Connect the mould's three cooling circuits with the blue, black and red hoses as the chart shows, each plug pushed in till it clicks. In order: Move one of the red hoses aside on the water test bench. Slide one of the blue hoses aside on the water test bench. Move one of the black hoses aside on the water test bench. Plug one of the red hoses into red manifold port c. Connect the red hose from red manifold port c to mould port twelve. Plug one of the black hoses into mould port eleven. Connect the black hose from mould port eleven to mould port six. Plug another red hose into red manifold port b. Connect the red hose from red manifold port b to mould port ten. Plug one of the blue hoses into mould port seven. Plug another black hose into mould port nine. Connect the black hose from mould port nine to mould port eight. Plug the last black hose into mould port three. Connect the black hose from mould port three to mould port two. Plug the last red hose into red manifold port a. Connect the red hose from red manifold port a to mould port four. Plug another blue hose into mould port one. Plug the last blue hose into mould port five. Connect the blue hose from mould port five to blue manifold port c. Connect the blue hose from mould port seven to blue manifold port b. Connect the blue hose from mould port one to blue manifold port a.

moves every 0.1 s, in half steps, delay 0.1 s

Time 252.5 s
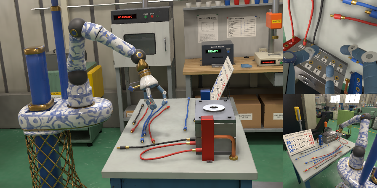C515 R507631679526592470539519590048t500468647i527516647m472516647e419536707

R474498543525552507500e508494512
R474500543524552508500e511496512
R473500544521554511500e511496512
R473498544518554511500e512496510
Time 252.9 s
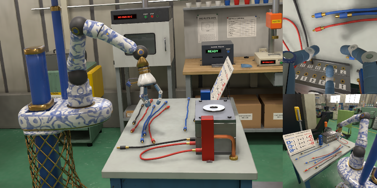C515 R501631688513597479570506571048t500468647i527516647m472516647e421534710

R473498544518556511500
R474500543516554512500
R474500543514554515500
R474500543512556516500
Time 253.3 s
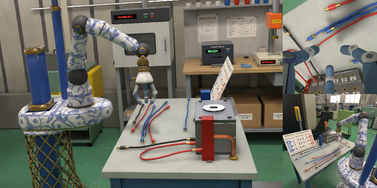C515 R495631698498599489592506538048t500468647i527516647m472516647e424533714

R476500541509552516500
R474500540506546516500
R473500544505536512500
R471500545504524507500
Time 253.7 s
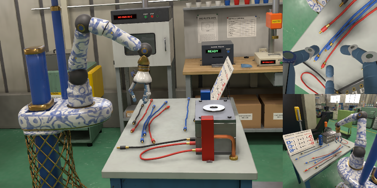C515 R489631707485599498599515502048t500468647i527516647m472516647e426532717

R474498540
R480498529e488492511
R489500515501500501500e493498501
hold
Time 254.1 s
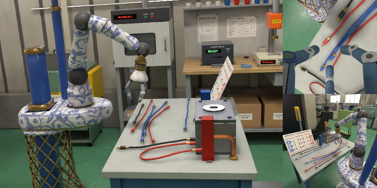C515 R484631715483598500598517495048t500468647i527516647m472516647e424530720

hold
hold
hold
B500496500
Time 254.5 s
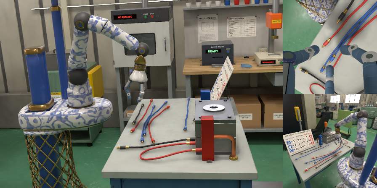C515 R484631715482598501598518495048t500468647i527516647m472516647e424530720

B499489500
B498482500
B497475500
B496468500
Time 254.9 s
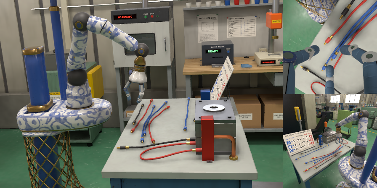C515 R483631708482598501598518495048t500468647i527516647m472516647e423530713

B496462500
B496457500
B495454500
B494451500
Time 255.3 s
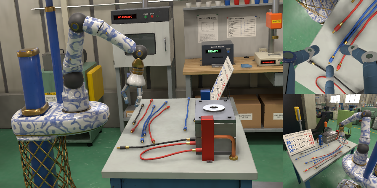C515 R480631690482598501598518495048t500468647i527516647m472516647e420530694

B494449500
B495450500
B495452500
B495454500
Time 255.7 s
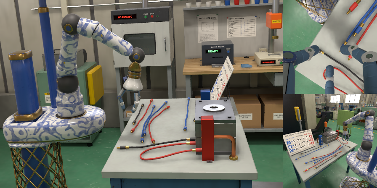C515 R477631668482598501598518495048t500468647i527516647m472516647e417530673

B495456500
B496462500
B497467500
B497474500
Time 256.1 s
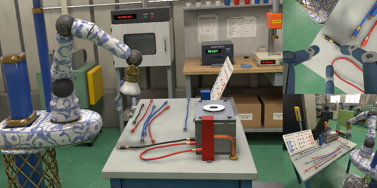C515 R475631651482598501598518495048t500468647i527516647m472516647e415530656

B498481500
B499489500
hold
hold
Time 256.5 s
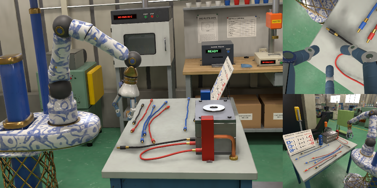C515 R474631645482598501598518495048t500468647i527516647m472516647e414530650

R499516501
R497534500
R494552500
R494562500
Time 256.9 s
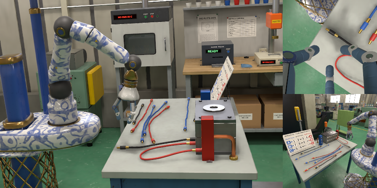C515 R474638646482598501598518495048t500468647i527516647m472516647e417532648

R494572500
R494576500
R493566501
R493554501e518522478
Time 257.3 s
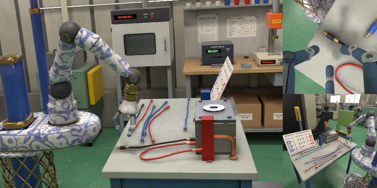C515 R472654646482598501598518495048t500468647i527516647m472516647e423538642

R494538500e513518482
R499526499
R500512500
R500504500499500499500
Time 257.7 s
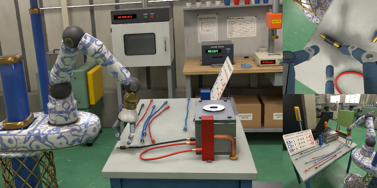C515 R472660646482598501598518495048t500468647i527516647m472516647e426541639

hold
hold
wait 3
R499498499
hold
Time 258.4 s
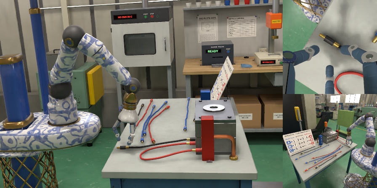C515 R472660645483598501598517495048t500468647i527516647m472516647e426540639

hold
hold
R498510510
R495522518
R495530518
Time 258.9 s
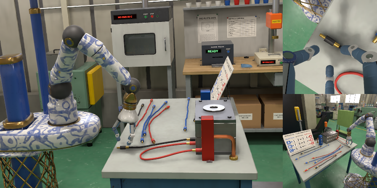C515 R471662647483598501598517495048t500468647i527516647m472516647e427541639

R497530514501500499500
R497524508
R498516504
R500508500
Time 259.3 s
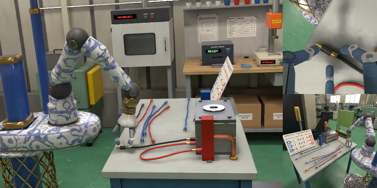C515 R470668649483599501598517495048t500468647i527516647m472516647e430543639

hold
R500500500
hold
hold
R497504500
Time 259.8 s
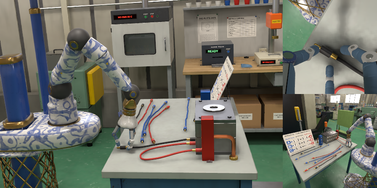C515 R470668649483599501598517495048t500468647i527516647m472516647e431544639

R496510498
R497510500
R500506500
R500506500i501500500
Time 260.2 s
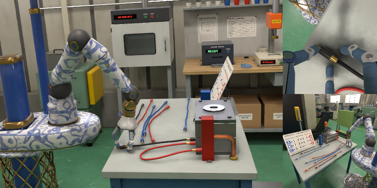C515 R470670649483599501598517495048t500467647i527516647m472516647e431544638

hold
Rt500501499
R500504500i501500500m500501500
Rt500502499
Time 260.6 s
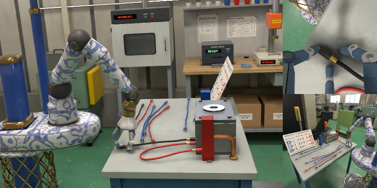C515 R470670649483599501598517495048t500467647i527516647m472515646e431544638

hold
hold
R500504500
hold
